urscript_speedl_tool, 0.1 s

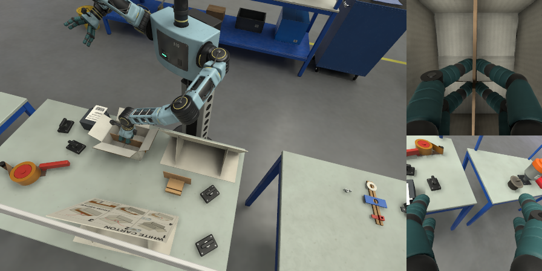R -626 647 1087, -66 49 -58, -75 -38 54, 112, tips 19 -66 131, 19 66 131, -19 66 131, -19 -66 131. L -344 968 637, -25 97 6, 26 0 97, 0, tips 19 7 130, 19 -7 131, -19 -7 131, -19 7 131. Base. Camera 1835, 6 81 58, 100 -8 0

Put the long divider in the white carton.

speedl(in_tool([0.000, 0.000, 0.000, 0.00, 0.00, 0.00]), a=5) # right
rq_move(0) # right
set_thumb([0.000, 0.000, 0.000]) # right
set_index([0.000, 0.000, 0.000]) # right
set_middle([0.000, 0.000, 0.000]) # right
set_ring([0.000, 0.000, 0.000]) # right
speedl(in_tool([0.008, 0.000, -0.034, 0.00, 0.00, 0.00]), a=5) # left
rq_move(255) # left
set_thumb([0.000, -0.011, -0.007]) # left
set_index([0.000, 0.011, -0.014]) # left
set_middle([0.000, 0.010, -0.013]) # left
set_ring([0.000, -0.014, -0.018]) # left
set_base([0.000, 0.000, 0.00])
